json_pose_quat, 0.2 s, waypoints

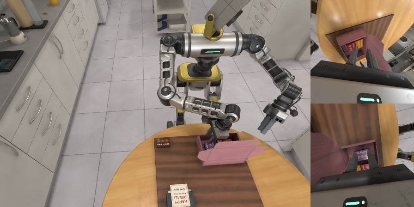R 469 -31 890, 3 -26 -96, -100 -8 0, 29. L 454 214 939, 46 -44 -77, 81 -14 56, 26. Base. Camera 901 -267 1702, -63 -3 -78, -1 100 -3
{"right": {"position": [0.469, -0.031, 0.890], "rotation": [0.089, 0.730, -0.671, 0.099], "gripper": 0.029}, "left": {"position": [0.454, 0.214, 0.939], "rotation": [0.333, 0.753, 0.565, 0.056], "gripper": 0.026}, "base": [0.000, 0.000, 0.000]}

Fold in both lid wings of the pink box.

{"right": {"position": [0.473, -0.048, 0.905], "rotation": [0.034, 0.734, -0.678, 0.035], "gripper": 0.020}, "left": {"position": [0.458, 0.211, 0.945], "rotation": [0.303, 0.735, 0.607, -0.008]}}
